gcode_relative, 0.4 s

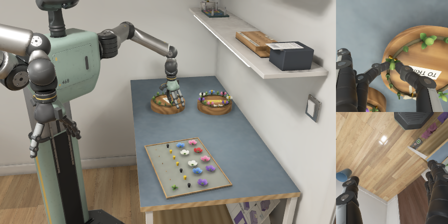R 421 -324 393, 0 0 -100, 0 100 0, 126, tips 0 -75 145, 23 74 147, 0 74 147, -23 74 147. L 128 690 81, 0 4 -100, -97 24 1, 7, tips 0 14 145, 23 -85 143, 0 -10 146, -23 -79 145. Base. Camera 1249 -820 944, -54 71 -45, 80 60 -1

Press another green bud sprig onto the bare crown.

T1 G91 G1 X-0.2 Y-1.0 Z-0.1
T2 G91 G1 X-0.9 Y-1.4 Z-9.6 A0.0 B0.0 C0.0 S0.0
T2 M100 (thumb) 0.0 -1.1 -0.1
T2 M100 (middle) 0.0 1.0 0.0
T2 M100 (ring) 0.0 1.0 -0.1
